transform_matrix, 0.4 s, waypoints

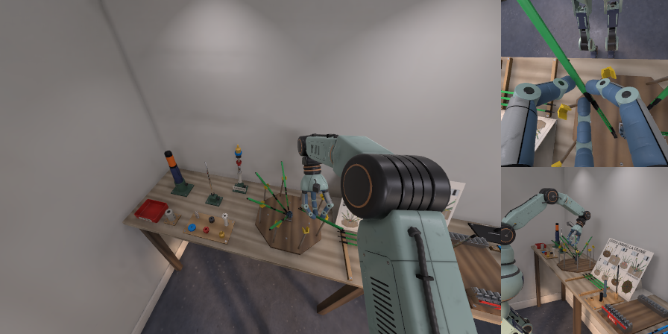R 437 79 209, -59 -25 -77, 32 80 -50, 19, tips 0 -21 147, 9 5 147, -19 10 147. Base. Camera 54 230 740, 72 18 -67, 24 -97 0
matrix: -0.741 0.320 -0.591 0.437 0.544 0.802 -0.248 0.079 0.395 -0.505 -0.768 0.209; gripper: 0.019; thumb: 0.000 -0.021 0.147; index: 0.009 0.005 0.147; middle: -0.019 0.010 0.147
base: 0.000 0.000 0.000

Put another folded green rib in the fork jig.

matrix: -0.670 0.363 -0.647 0.436 0.644 0.719 -0.263 0.117 0.369 -0.593 -0.716 0.163; gripper: 0.004; index: 0.005 0.003 0.145; middle: -0.017 0.011 0.147
